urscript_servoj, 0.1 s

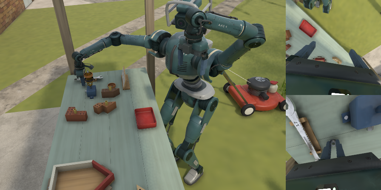R joints 93 62 -106 60 -82 80 -149, 506 -529 31, -1 0 -100, 55 83 0, 16. L joints -8 140 37 86 141 -109 26, 355 311 434, 0 0 -100, 0 100 0, 110. Torso joints 375. Base. Camera 1059 878 919, -50 -65 -57, -77 63 -4
servoj([1.6204, 1.0784, -1.8481, 1.0428, -1.4328, 1.3883, -2.6070]) # right
rq_move(217) # right
servoj([-0.1354, 2.4379, 0.6404, 1.5024, 2.4619, -1.9022, 0.4495]) # left
rq_move(0) # left
set_torso([0.375])
set_base([0.000, 0.000, 0.0000])

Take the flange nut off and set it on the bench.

servoj([1.5897, 1.0737, -1.8476, 1.0359, -1.4303, 1.3556, -2.6109]) # right
rq_move(228) # right
